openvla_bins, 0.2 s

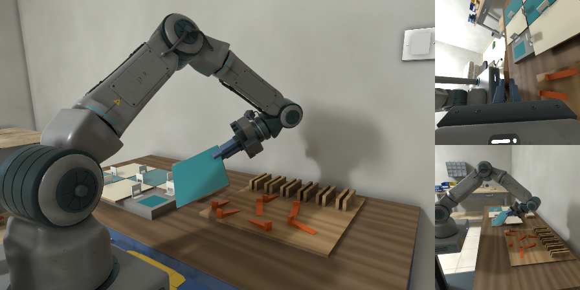R 1 31 817, -85 53 2, 41 63 67, 8. Base. Camera 1202, -2 -98 -21

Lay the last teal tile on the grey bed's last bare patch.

108 133 134 111 155 147 1 128 128 128
